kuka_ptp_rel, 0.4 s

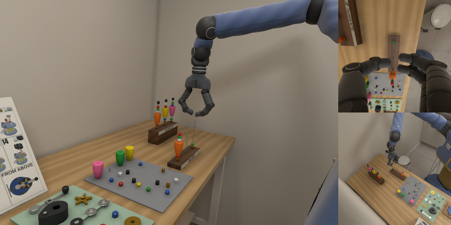R joints 126 30 -121 107 -71 26 -46, 745 -155 181, 0 0 -100, -88 -48 0, 15, tips 0 -19 158, 15 18 160, -15 18 160. Torso joints 627. Base. Camera 44 453 393, 81 -55 -22, -54 -84 7

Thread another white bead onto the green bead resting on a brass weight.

PTP_REL {A1 -0.19, A2 -3.19, A3 4.48, A4 6.29, A5 1.04, A6 -0.40, A7 10.67}
GRIP(14.2)
